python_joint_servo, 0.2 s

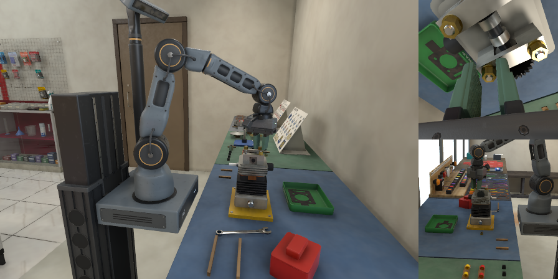R joints -18 7 109 0 64 129, 432 120 228, 0 -1 -100, -93 36 -1, 20. Torso joints 520. Base. Camera 382 -715 456, -16 96 -25, 99 17 1
arm.servo_j([-0.316, 0.117, 1.907, -0.008, 1.116, 2.260])
arm.gripper.move(0.020)
torso.move(0.520)
base.move(0.000, 0.000, 0.000)

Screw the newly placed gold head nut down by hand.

arm.servo_j([-0.316, 0.117, 1.904, -0.007, 1.120, 1.762])
arm.gripper.move(0.021)
